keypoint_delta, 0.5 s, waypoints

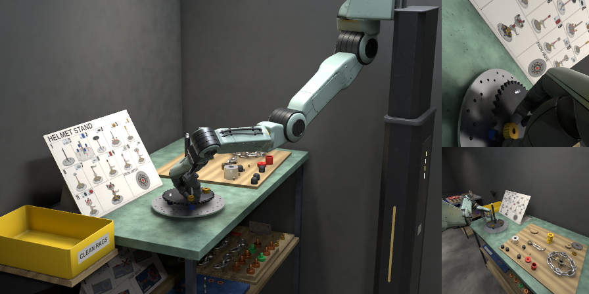R -96 698 1908, 24 91 34, -76 -4 65, 11, tips 17 36 148, 21 78 150, 8 54 76, -14 52 67. Camera 763, 0 27 96, 100 0 0

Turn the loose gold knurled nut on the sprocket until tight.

R523498498470506513450505494t500497500i500500500m500500501r500500500
